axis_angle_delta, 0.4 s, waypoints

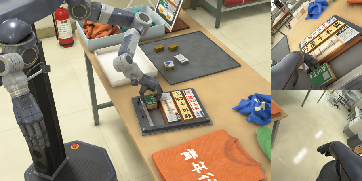R 302 -440 266, 0 0 -100, 82 -57 0, 96, tips 15 -12 123, 21 106 124, 4 106 125, -13 107 122, -28 104 102. L 458 120 35, 0 0 -100, -82 -58 0, 41, tips 15 -18 124, 24 -73 125, 6 -73 125, -10 -43 56, -22 -41 51. Base. Camera 962 -1084 1063, -35 72 -60, 91 41 -4

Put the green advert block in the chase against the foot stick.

right position: 0.0 0.0 0.0; ring: 0.0 0.0 0.0
left position: 0.0 0.0 -0.1; rotation: 0.88 -0.28 -0.39 0.1; gripper: 4.4; thumb: 0.0 0.2 0.0; index: 0.0 -0.3 0.0; middle: 0.0 -0.3 0.0; ring: 0.0 0.0 0.0; little: 0.1 0.1 0.1
base: 0.0 0.0 0.0
